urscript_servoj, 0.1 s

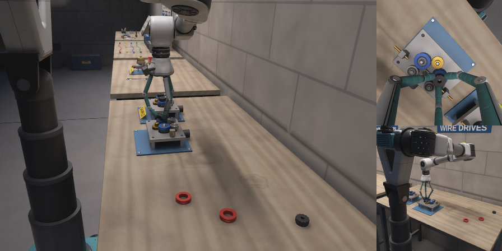R joints 82 7 -107 94 -100 73 161, 370 122 912, 0 0 -100, -33 94 0, 24, tips 0 -17 199, 16 10 200, -18 9 200. Torso joints 487. Base. Camera 308 -872 1281, 15 91 -38, 99 -15 2
servoj([1.4384, 0.1152, -1.8723, 1.6432, -1.7381, 1.2655, 2.8086])
rq_move(220)
set_thumb([0.000, -0.017, 0.199])
set_index([0.016, 0.010, 0.200])
set_middle([-0.018, 0.009, 0.200])
set_torso([0.487])
set_base([0.000, 0.000, 0.0000])

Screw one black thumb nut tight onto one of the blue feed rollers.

servoj([1.4569, 0.1120, -1.8834, 1.6480, -1.7190, 1.2548, 2.4281])
rq_move(218)
set_index([0.016, 0.010, 0.199])
set_middle([-0.018, 0.010, 0.199])
